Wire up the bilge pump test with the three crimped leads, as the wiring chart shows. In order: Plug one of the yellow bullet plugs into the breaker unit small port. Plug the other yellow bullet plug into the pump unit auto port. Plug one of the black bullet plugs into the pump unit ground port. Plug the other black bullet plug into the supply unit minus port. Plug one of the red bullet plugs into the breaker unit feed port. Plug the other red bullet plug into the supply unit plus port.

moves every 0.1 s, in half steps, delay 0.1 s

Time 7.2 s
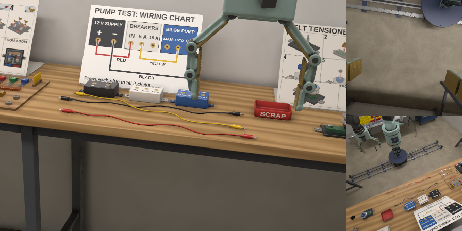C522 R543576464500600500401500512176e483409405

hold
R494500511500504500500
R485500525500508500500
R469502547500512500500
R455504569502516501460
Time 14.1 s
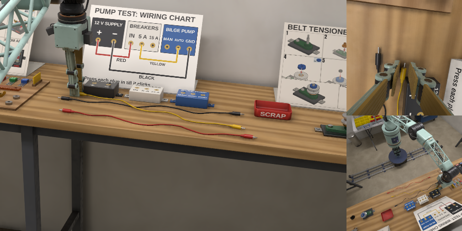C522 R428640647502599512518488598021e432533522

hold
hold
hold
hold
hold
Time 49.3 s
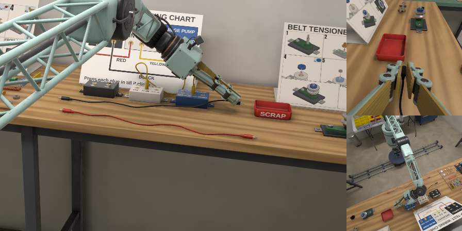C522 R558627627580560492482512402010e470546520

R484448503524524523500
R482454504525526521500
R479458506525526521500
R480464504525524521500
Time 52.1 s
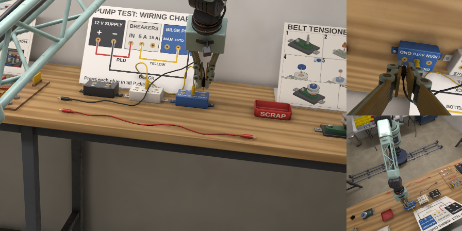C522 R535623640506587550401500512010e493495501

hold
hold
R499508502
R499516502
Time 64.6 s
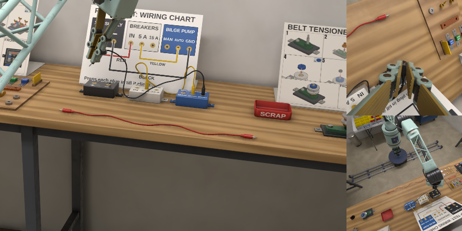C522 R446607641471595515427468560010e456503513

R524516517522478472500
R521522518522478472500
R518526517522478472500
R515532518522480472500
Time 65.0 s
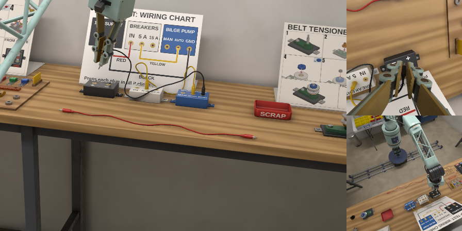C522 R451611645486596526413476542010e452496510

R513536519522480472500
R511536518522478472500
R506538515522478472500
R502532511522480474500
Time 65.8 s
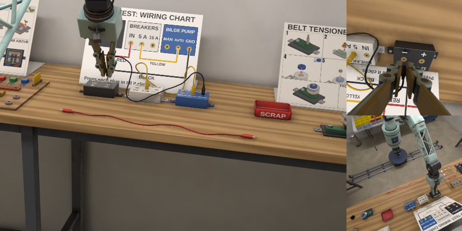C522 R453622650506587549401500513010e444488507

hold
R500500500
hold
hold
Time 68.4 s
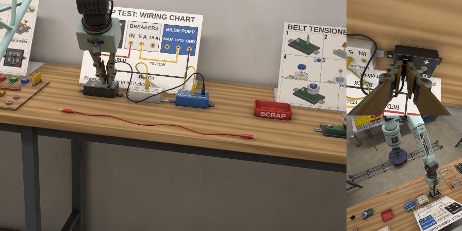C522 R454630650507585553401500512010e445491509

hold
hold
R501514498
R501504498
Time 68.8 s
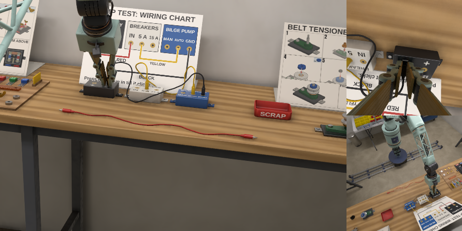C522 R454630650506585552401500512010e445492509

R501498498
R501496498
R501494498
hold
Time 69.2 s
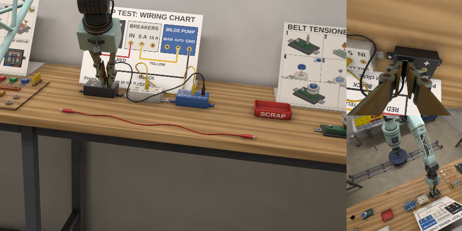C522 R454630650506586550401500512010e445492509

hold
R500500500
hold
hold
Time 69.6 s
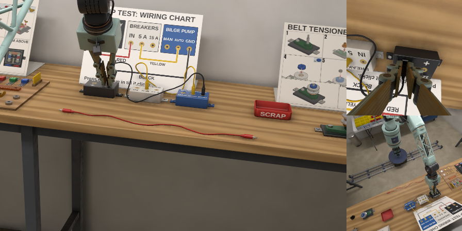C522 R454630650506586550401500512010e445492509

hold
R500500500500500500512
hold
hold
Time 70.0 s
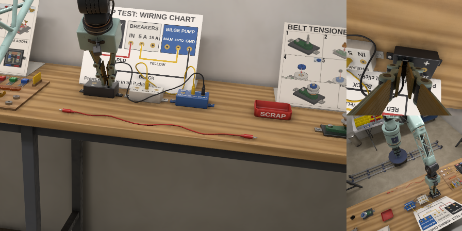C522 R454630650506586550401500512010e445492509

hold
hold
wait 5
R498500499
hold
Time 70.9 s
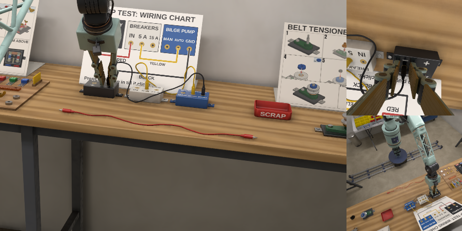C522 R454630650506586550401500512023e445492509

hold
hold
R501486492
R503474484498500499500
R510458472493494496500
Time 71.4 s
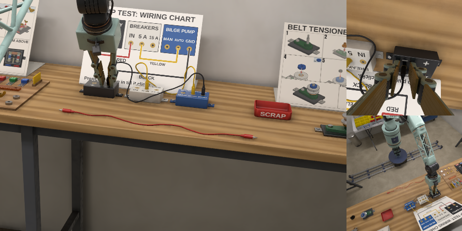C522 R454629649506586550401500512023e445489508

R519454464486490491500
R531454453479484487500
R542456451474480483500
R553464448471478480500
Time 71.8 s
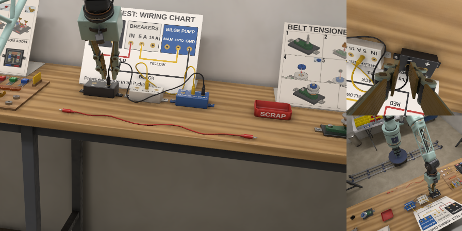C522 R458619641509590543400508503023e446481504

R565470446469478479500
R574472443469478479500
R581480443469478479513
R586486440469478479500
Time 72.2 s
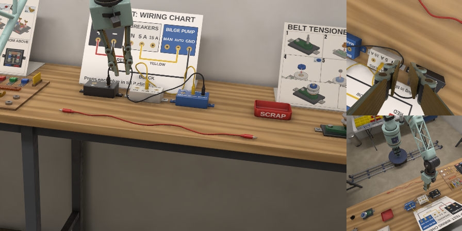C522 R471613630516595527403521484023e451479502

R593488439470478477500
R599494439470478477500
R602498437470478477500
R605502439470478477500
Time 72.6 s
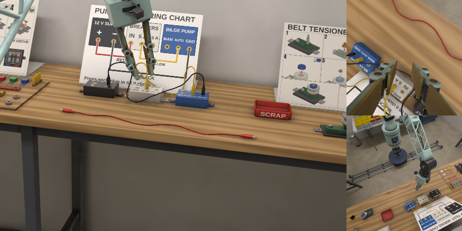C522 R490611618526596512411529464036e456479502

R607504439468478476500
R607510441468478476500
R609514442470478475500
R608518444470478475500
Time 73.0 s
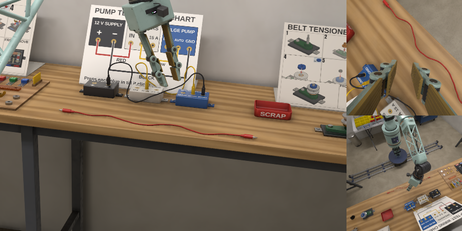C522 R511612605539592498423531444036e463482502

R602520448470478475500
R600526449470478475500
R595528452470478475500
R589530456470478475500
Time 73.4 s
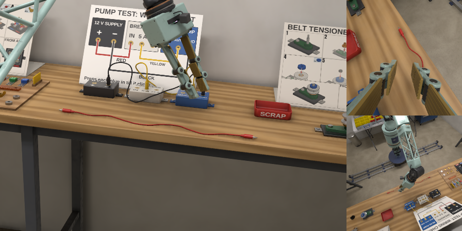C522 R532616594553584489439528426036e468487504

R582534463472478476500
R575538464472478476500
R568540468472476476500
R555542476472476476500
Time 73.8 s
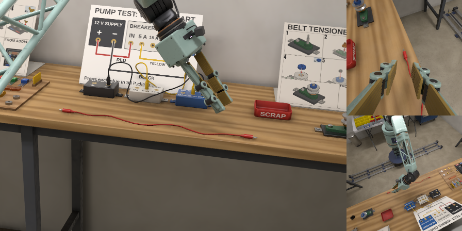C522 R548623587566573483455520413036e472495507

R544544481472476476500
R531540489472476476500
R520534492472478476500
R510522497477482480500
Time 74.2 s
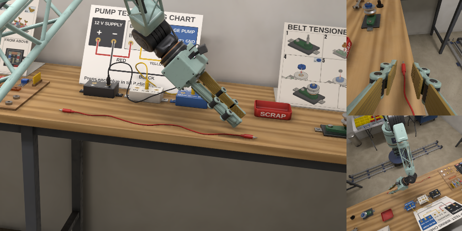C522 R557631583579559482473508404036e471505511

R504516499484486486500
R503506499491492490500
hold
hold
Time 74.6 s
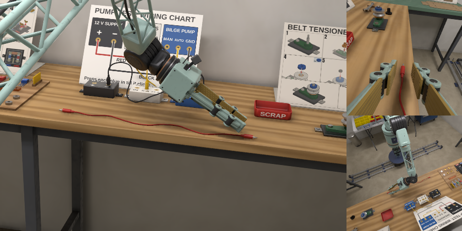C522 R558634583585550484481500402036e469510513

hold
R513512498
R525524496
R529530495
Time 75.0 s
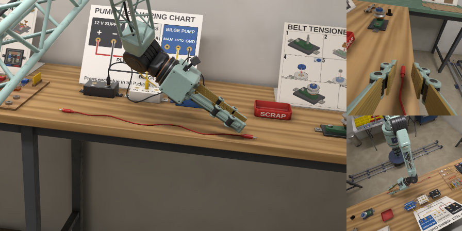C522 R559635582585550483481500402036e471512513

R523524495
R514516496
R507510498
hold
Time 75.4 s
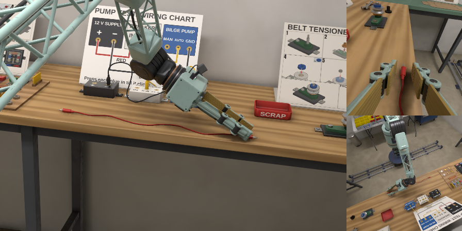C522 R564640582585550483481500402036e473515514

hold
R500500500500498500464
hold
hold
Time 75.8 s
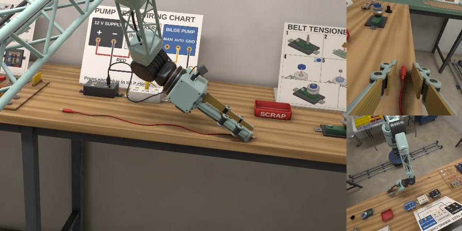C522 R564640582585549484482500402029e473514514

hold
hold
hold
hold
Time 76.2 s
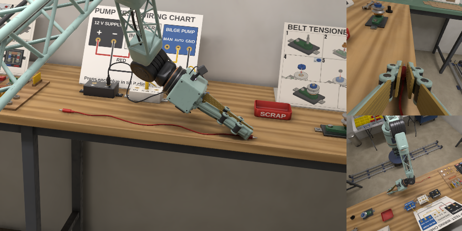C522 R564640582585550484482500402010e473514514

hold
R497488501501502503500
R497474503503504503500
R491454508510510508500
R485444512518516515500
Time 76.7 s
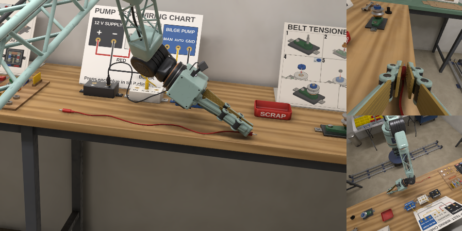C522 R563635582584552483479503402010e473510513

R473436518523520518500
R464438524526522522500
R455444533526522522500
R447450537525524521500
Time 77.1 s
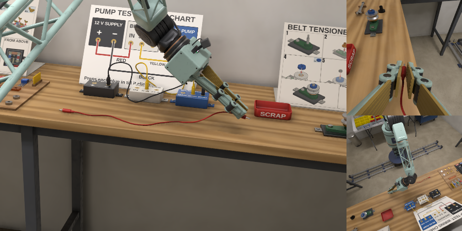C522 R556622587574565482464516408010e472498508

R437454542525524521500
R432460544527522520500
R426462549527522520500
R423466552527522520500
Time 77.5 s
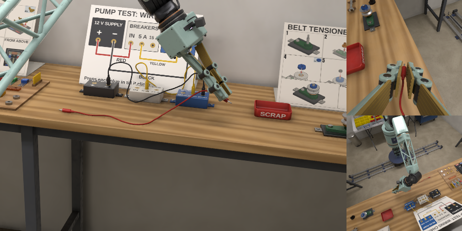C522 R542613596561578485446526420010e469493507

R420474555526522522500
R416478556526522522500
R412482559526520522500
R412488561526522522500
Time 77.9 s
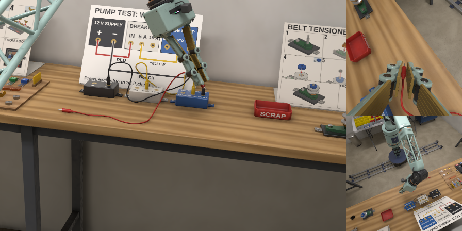C522 R525608608548587491431531435010e465492507

R412492561529522520500
R414498561529522520500
R414502561528520522500
R415506562528520522500
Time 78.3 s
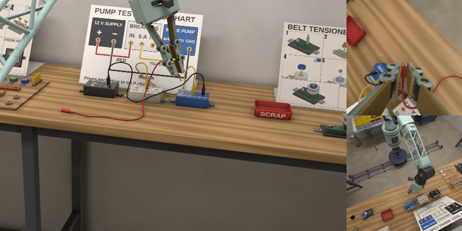C522 R507607621535594501417532453010e461492508

R421512560530522523500
R426516557530522523500
R431520555530522523500
R436524552528520522500
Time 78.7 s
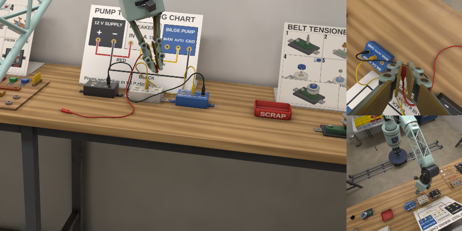C522 R491609632523596515407526474010e457492508

R445528551529520520500
R454534548529522520500
R465538541531522521500
R473540535531520521500
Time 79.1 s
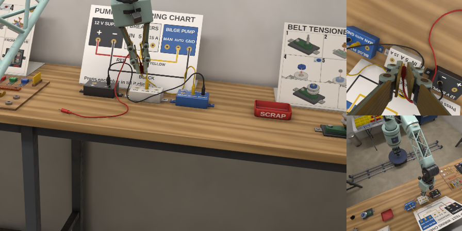C522 R481615642514594530402517493010e456492508

R485538526531520521500
R494534519528520522500
R499524508523518518500
R501516503517512512500
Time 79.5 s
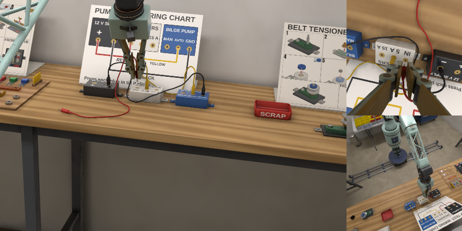C522 R479622647508589546401503510010e459488506

R502510501508506507500
hold
hold
R501502498
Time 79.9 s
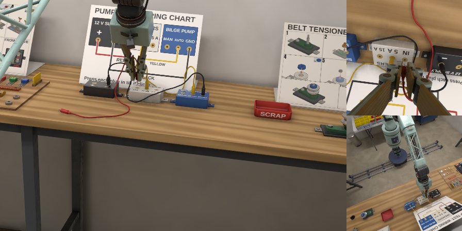C522 R479623647506587549401500512010e460488506

hold
hold
R500508500
R500516500
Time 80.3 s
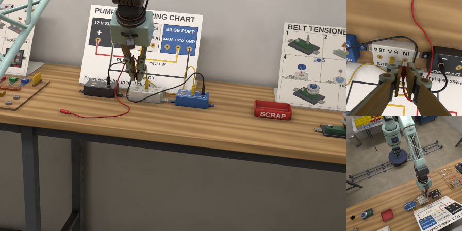C522 R479623647506587549401500512010e460488506

R500518500
R500514500
R500510500
R500512500
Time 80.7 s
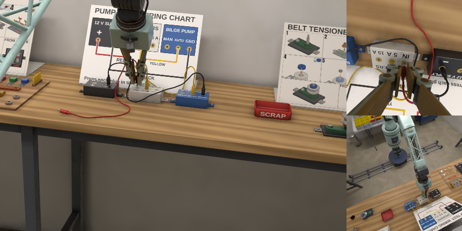C522 R479626647506587549401500512010e460490507

hold
hold
hold
R500508500500500500500
